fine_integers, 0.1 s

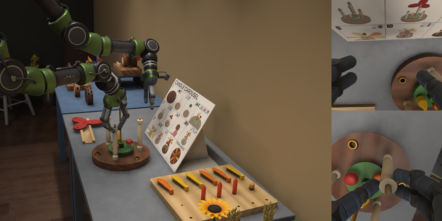R 456 159 165, 0 0 -100, -83 -55 0, 17, tips 0 -17 144, 12 16 146, -12 17 146. L 594 401 187, 0 -3 -100, 13 -99 3, 75, tips 0 47 145, 12 -46 147, -12 -45 147. Base. Camera 539 -1180 685, 7 95 -32, 100 -7 3
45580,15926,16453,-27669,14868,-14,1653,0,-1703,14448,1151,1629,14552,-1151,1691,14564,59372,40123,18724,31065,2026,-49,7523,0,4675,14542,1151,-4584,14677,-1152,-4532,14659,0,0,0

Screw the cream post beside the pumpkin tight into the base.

45600,15923,16369,-27747,14754,-7,2076,0,-1957,14579,1152,1870,14686,-1151,1805,14688,59366,40140,18710,31063,2025,-50,7568,0,4748,14539,1151,-4588,14676,-1151,-4535,14659,-2,-5,-2
